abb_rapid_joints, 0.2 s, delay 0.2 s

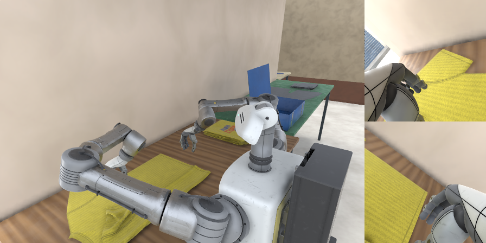R joints 79 87 -67 118 -106 67 -124, 559 -290 123, 0 0 -100, 100 0 0, 38, tips 14 24 134, 25 77 135, 6 78 135, -11 78 131. L joints 98 46 -85 91 -110 96 -71, 653 130 98, 0 0 -100, -71 -71 0, 85, tips 11 -3 135, 25 -104 137, 7 -105 135, -11 -108 131. Torso joints 567. Base. Camera -167 623 741, 60 -71 -36, -77 -64 -2
T_ROB_R: MoveAbsJ [79.0,86.8,-67.3,118.3,-106.3,66.7,-124.1], vmax, fine, tool0;
T_ROB_R: g_MoveTo 37.8;
T_ROB_R: Set_thumb [14.1,23.6,134.2];
T_ROB_R: Set_index [24.7,77.4,135.1];
T_ROB_R: Set_middle [6.3,77.9,135.0];
T_ROB_R: Set_ring [-11.2,77.9,131.1];
T_ROB_L: MoveAbsJ [97.8,45.8,-84.8,91.5,-110.3,95.9,-70.7], vmax, fine, tool0;
T_ROB_L: g_MoveTo 85.3;
T_ROB_L: Set_thumb [10.7,-3.1,135.0];
T_ROB_L: Set_index [24.5,-104.2,137.2];
T_ROB_L: Set_middle [6.6,-104.9,135.5];
T_ROB_L: Set_ring [-11.4,-107.9,131.4];
Set_torso [566.8];
Set_base [0.0,0.0,0.0];

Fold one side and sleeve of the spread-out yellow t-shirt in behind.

T_ROB_R: g_MoveTo 38.0;
T_ROB_R: Set_thumb [14.3,23.2,133.8];
T_ROB_R: Set_index [24.7,77.7,135.0];
T_ROB_R: Set_middle [6.3,78.5,134.9];
T_ROB_L: MoveAbsJ [97.6,51.2,-83.9,95.4,-112.1,87.6,-83.7], vmax, fine, tool0;
T_ROB_L: g_MoveTo 93.9;
T_ROB_L: Set_thumb [9.7,4.7,134.0];
T_ROB_L: Set_index [24.5,-107.2,135.2];
T_ROB_L: Set_middle [6.6,-107.9,135.5];
T_ROB_L: Set_ring [-11.4,-108.1,131.4];
Set_base [0.1,0.1,0.0];
